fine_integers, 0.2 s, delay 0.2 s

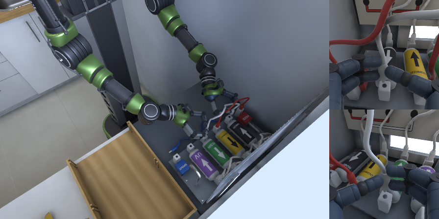R 578 -10 115, 92 29 -28, 32 -94 8, 4, tips 0 -9 126, 12 12 131, -12 12 132. L 595 130 114, 96 -1 -29, -4 -99 -10, 4, tips 0 9 126, 12 -11 131, -12 -13 132. Base. Camera 744 -357 808, -42 36 -83, 69 72 -4
57843,-959,11524,-23627,-4724,-18047,427,0,-934,12608,1152,1157,13081,-1152,1249,13153,59511,12984,11445,-24753,1389,-18301,422,0,930,12605,1152,-1145,13102,-1151,-1258,13165,0,0,0

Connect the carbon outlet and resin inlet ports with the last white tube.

57767,-976,11213,-23575,-4557,-18194,0,0,65,12109,1152,57,12481,-1151,50,12453,59547,13020,11233,-24658,1188,-18542,0,0,-70,12105,1151,53,12402,-1152,-58,12465,8,8,1
